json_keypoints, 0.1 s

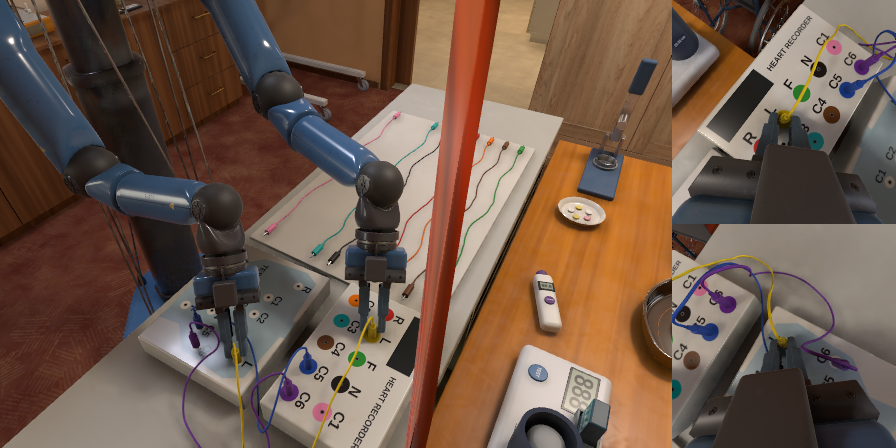R 651 -114 65, 50 -29 -82, -51 -86 0, 11. L 760 78 75, 41 -40 -82, -71 -71 0, 18. Base. Camera 1070 -243 677, -59 47 -66, 64 77 -1
{"right": {"points": [591.2, -78.8, 163.1, 658.6, -100.2, 64.9, 642.7, -127.4, 64.9]}, "left": {"points": [711.0, 126.7, 173.4, 746.5, 64.8, 75.0, 773.6, 92.1, 75.1]}, "base": [0.0, 0.0, 0.000]}

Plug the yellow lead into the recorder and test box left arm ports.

{"right": {"points": [590.2, -78.2, 164.4, 660.5, -95.1, 66.4, 639.5, -130.9, 66.3]}, "left": {"points": [710.8, 127.5, 173.8, 744.9, 64.3, 75.5, 774.3, 93.7, 75.6]}}
